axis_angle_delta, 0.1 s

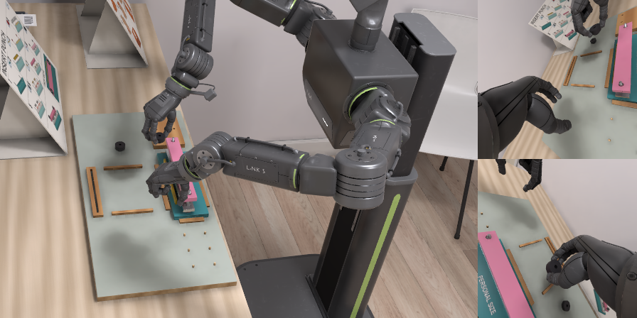R 517 -24 164, 0 -1 -100, 90 44 0, 20, tips 12 23 104, 20 56 105, 5 56 105, -9 35 47, -18 35 43. L 537 200 173, 0 0 -100, -76 65 0, 42, tips 12 -12 104, 20 -67 105, 5 -67 105, -9 -34 55, -18 -32 50. Base. Camera 827 1305 1208, -29 -73 -62, -96 26 14

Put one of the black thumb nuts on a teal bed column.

right position: -2.8 7.1 -0.3; rotation: 0.07 -0.03 -1.00 5.3; gripper: 0.6; thumb: 0.2 1.7 -0.5; index: -0.1 -1.0 -0.3; middle: 0.0 -0.7 -0.3; ring: 0.0 0.0 0.0; little: 0.1 -0.1 0.1
left position: 0.0 0.0 0.0; gripper: 4.3; thumb: 0.0 0.0 0.0; index: 0.0 0.1 0.0; middle: 0.0 0.1 0.0; ring: 0.0 0.0 0.0; little: 0.0 0.0 0.0
base: 0.0 0.0 0.0
